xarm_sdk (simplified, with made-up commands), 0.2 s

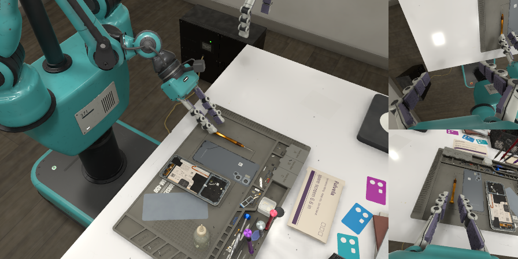R 500 55 44, 74 0 -67, 0 -100 0, 26. L 482 289 201, 0 0 -100, 0 -100 0, 116. Camera 761 -432 704, -34 52 -78, 84 54 -1
right.set_servo_cartesian([500.3, 55.4, 44.1, 179.8, -47.9, 0.3])
right.set_gripper_position(189)
left.set_servo_cartesian([482.1, 289.0, 201.2, 180.0, 0.1, 0.0])
left.set_gripper_position(850)

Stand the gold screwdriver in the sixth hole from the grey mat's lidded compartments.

right.set_servo_cartesian([500.2, 55.7, 41.0, 179.8, -47.9, 0.3])
left.set_servo_cartesian([482.2, 289.1, 201.2, 179.9, 0.1, 0.0])
